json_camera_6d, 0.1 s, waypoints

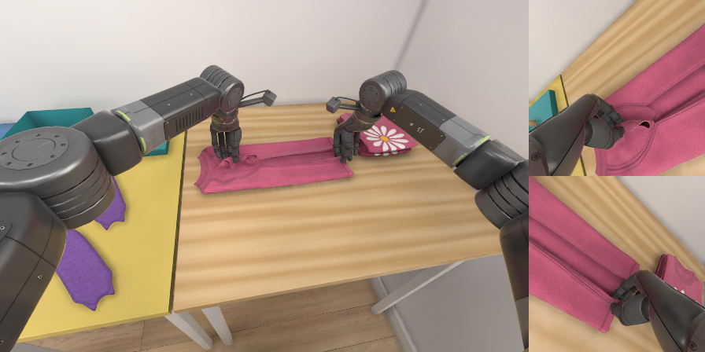R 226 -50 669, 4 90 43, -18 -42 89, 0, tips 15 43 122, 20 57 125, 4 55 124, -13 52 122, -28 54 109. L -83 -50 645, 3 89 46, 17 45 -88, 0, tips 16 -43 123, 22 -57 126, 4 -54 125, -13 -50 122, -27 -52 109. Base. Camera 478, 3 -68 -73
{"right": {"position": [0.226, -0.050, 0.669], "rotation": [-0.983, 0.110, -0.146, -0.179, -0.418, 0.891], "gripper": 0.000, "thumb": [0.015, 0.043, 0.122], "index": [0.020, 0.057, 0.125], "middle": [0.004, 0.055, 0.124], "ring": [-0.013, 0.052, 0.122], "little": [-0.028, 0.054, 0.109]}, "left": {"position": [-0.083, -0.050, 0.645], "rotation": [0.984, -0.111, 0.139, 0.174, 0.449, -0.876], "gripper": 0.000, "thumb": [0.016, -0.043, 0.123], "index": [0.022, -0.057, 0.126], "middle": [0.004, -0.054, 0.125], "ring": [-0.013, -0.050, 0.122], "little": [-0.027, -0.052, 0.109]}, "base": [0.000, 0.000, 0.000]}

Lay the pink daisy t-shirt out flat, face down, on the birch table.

{"right": {"position": [0.226, -0.051, 0.672], "rotation": [-0.983, 0.109, -0.146, -0.179, -0.424, 0.888], "gripper": 0.000, "thumb": [0.018, 0.057, 0.116], "index": [0.020, 0.047, 0.122], "middle": [0.005, 0.053, 0.123], "ring": [-0.013, 0.053, 0.122], "little": [-0.028, 0.054, 0.109]}, "left": {"position": [-0.084, -0.050, 0.650], "rotation": [0.984, -0.110, 0.139, 0.174, 0.461, -0.870], "gripper": 0.000, "thumb": [0.017, -0.058, 0.117], "index": [0.020, -0.045, 0.121], "middle": [0.005, -0.051, 0.122], "ring": [-0.013, -0.051, 0.122], "little": [-0.027, -0.052, 0.109]}, "base": [0.000, -0.001, 0.000]}
